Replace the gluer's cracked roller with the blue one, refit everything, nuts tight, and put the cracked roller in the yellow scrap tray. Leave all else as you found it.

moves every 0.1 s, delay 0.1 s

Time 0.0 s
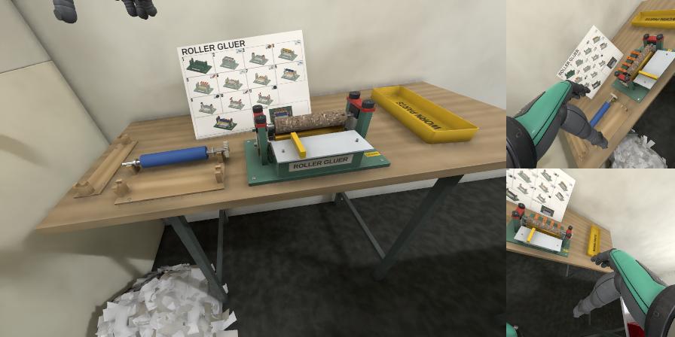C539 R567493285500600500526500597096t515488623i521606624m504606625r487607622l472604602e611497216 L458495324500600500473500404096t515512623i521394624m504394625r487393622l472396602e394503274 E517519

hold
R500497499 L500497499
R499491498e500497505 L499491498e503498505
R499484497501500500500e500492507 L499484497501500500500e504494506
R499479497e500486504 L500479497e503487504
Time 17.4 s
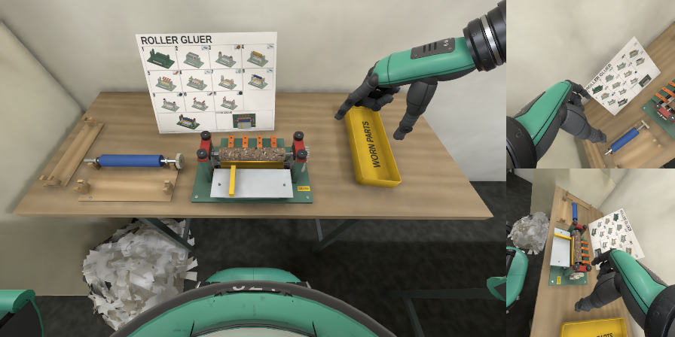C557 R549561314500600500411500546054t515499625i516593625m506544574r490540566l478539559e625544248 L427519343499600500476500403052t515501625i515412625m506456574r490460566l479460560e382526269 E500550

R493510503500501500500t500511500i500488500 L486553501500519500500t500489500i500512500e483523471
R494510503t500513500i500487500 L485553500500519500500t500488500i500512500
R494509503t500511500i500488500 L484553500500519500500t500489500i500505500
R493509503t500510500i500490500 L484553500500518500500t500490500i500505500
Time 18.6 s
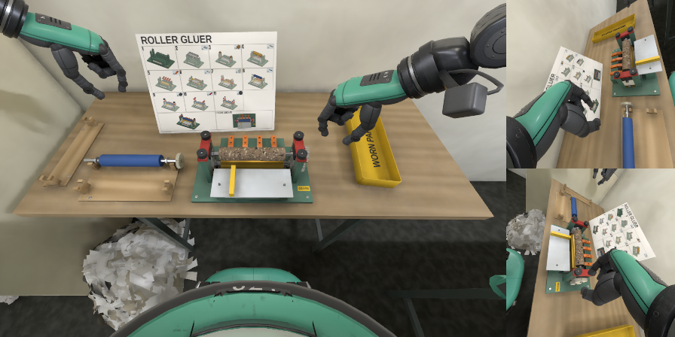C557 R540573318500600500413500548019t515523624i516570625m506544574r490540566l479539559e620554255 L427563339499600501411500454019t515477624i516430625m506457574r490460566l478461560e376540256 E500550

R494510503 L526515489499519500500
R494510503500501500500 L526515489500519500500
R493509503 L526516489500519499500e507506512
R493509503 L526516490499519499500
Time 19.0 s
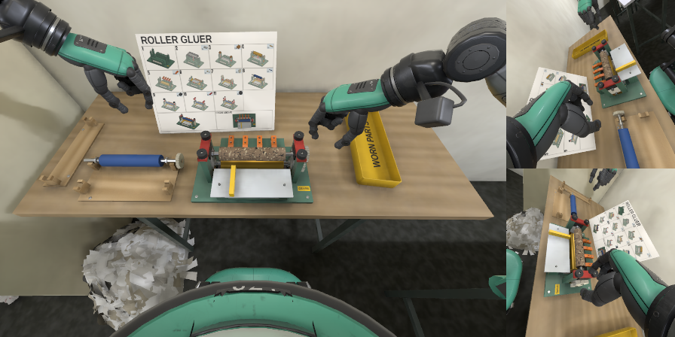C557 R537578319500600500413500550021t515522624i515572625m506544574r490540566l479539559e618556257 L438570334500600500402500481021t515479625i515428625m506457574r490460566l478461560e379543261 E500550

R493509504 L525515490500519500500
R493510503500501500500 L525516490500519500500
R494509504 L526515490500519500500
R494509503 L526515489500519500500
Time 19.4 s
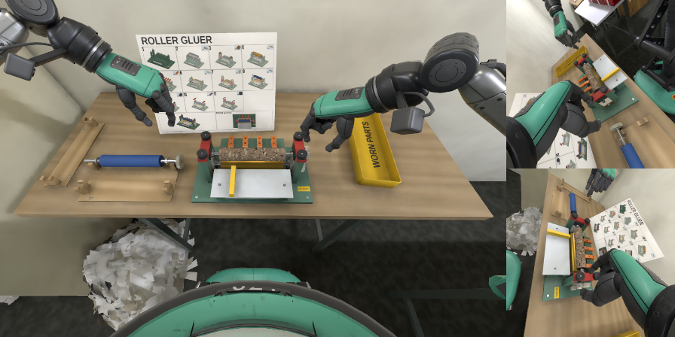C557 R534582321500600500414500550021t515522624i515572625m506544574r490540566l479539559e616559258 L449577330500600500400500510021t515479625i515428625m506457574r490460566l478461560e383548267 E500550

R493509503500501501500 L526516489500518500500
R493509503 L526516489499518500500
R493509503 L526515490499519500500
R493509503501501500500 L525515490500519500500
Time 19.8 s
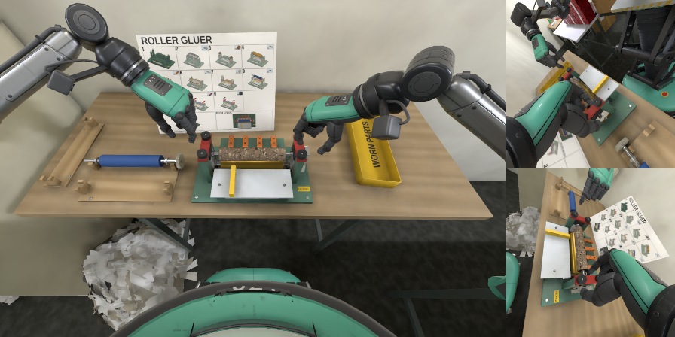C557 R531586322500600500414500551021t515522624i515572625m506544574r490540566l479539559e615561259 L459583326500600500406500534021t515479625i515428625m506457574r490460566l478461560e388552272 E500550

R494509503 L524514490500518500500
R496506502 L515509493500511500500
hold
hold
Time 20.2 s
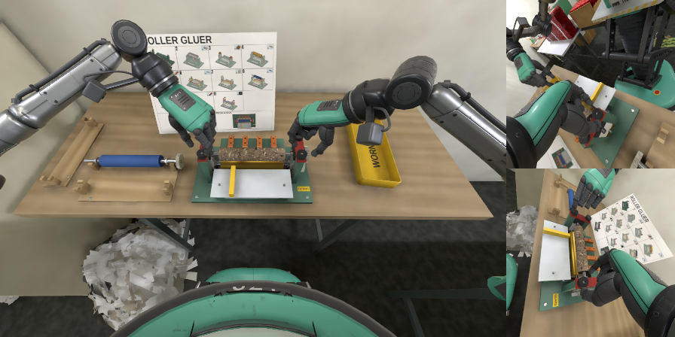C557 R529589323500600500415500552021t515522624i515572625m506544574r490540566l479539559e613564260 L466588323500600500415500552021t515479625i515428625m506457574r490460566l478461560e394556278 E500550

R500499499
hold
hold
R500505500 L500504501
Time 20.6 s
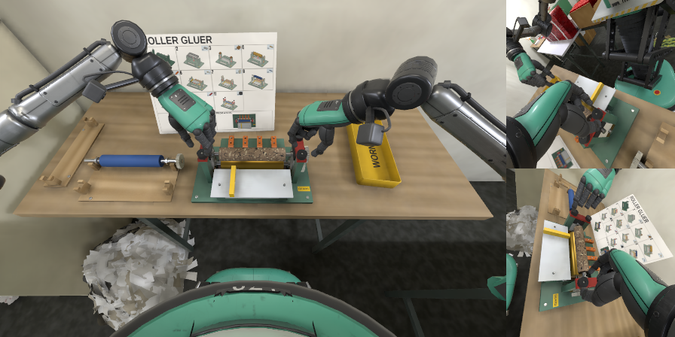C557 R529589323500600500415499552021t515522624i515572625m506544574r490540566l479539559e613564260 L466588323500600500415500552021t515479625i515428625m506457574r490460566l478461560e394556278 E500550

R500510500 L500508501500501500500
R500512500 L501510501
R500511500 L501510501
R500506500
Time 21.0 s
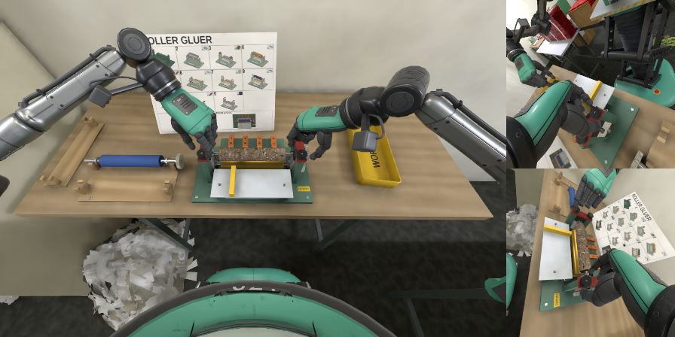C557 R529593323500600500414500552021t515522624i515572625m506544574r490540566l479539559e613565259 L467592324500600500415500553021t515479625i515428625m506457574r490460566l478461560e395557278 E500550

L500502500
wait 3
R500500500t500503500i500498500 Lt500495500i500503500
Rt500505500i500496500 Lt500493500i500505500
Rt500505500
